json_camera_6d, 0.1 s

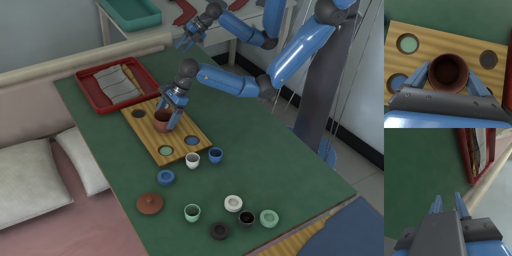R -51 -368 1904, -66 66 37, -71 -38 -60, 33. L -104 -35 1585, -42 81 41, -51 -59 63, 85. Base. Camera 1097, 2 -74 -67
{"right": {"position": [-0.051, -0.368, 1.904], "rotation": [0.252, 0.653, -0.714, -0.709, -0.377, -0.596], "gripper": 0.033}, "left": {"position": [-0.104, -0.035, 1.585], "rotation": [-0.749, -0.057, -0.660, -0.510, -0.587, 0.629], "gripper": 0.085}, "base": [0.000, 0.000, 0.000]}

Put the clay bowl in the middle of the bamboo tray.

{"right": {"position": [-0.051, -0.368, 1.904], "rotation": [0.252, 0.653, -0.714, -0.709, -0.377, -0.596], "gripper": 0.033}, "left": {"position": [-0.104, -0.034, 1.586], "rotation": [-0.753, -0.052, -0.656, -0.510, -0.585, 0.631], "gripper": 0.094}, "base": [0.000, 0.000, 0.000]}
